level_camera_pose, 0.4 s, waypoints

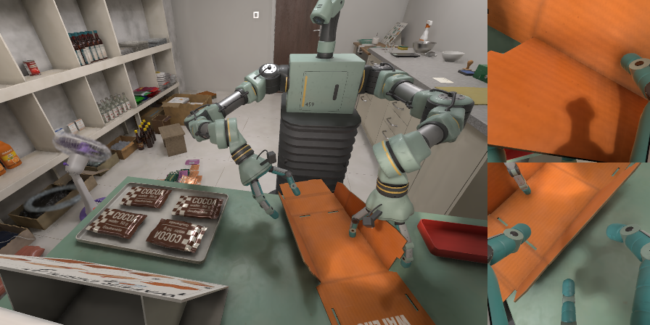R 82 439 441, 57 67 -48, -82 42 -39, 97, tips 0 -56 146, 49 28 147, -49 28 147. L 346 497 370, 15 98 -11, -90 19 39, 130, tips 0 73 147, 63 -36 147, -63 -36 147. Base. Camera 527, -2 56 83, 100 3 0
R521610360557567452418542461097t500500500i500500500m500500500 L586624343515598489410519539130t500500500i500500500m500500500 B500500500

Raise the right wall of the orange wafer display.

R529616375558570457420536452100t500499500i501500500m499501500 L587627343520597488411523540132t500503499
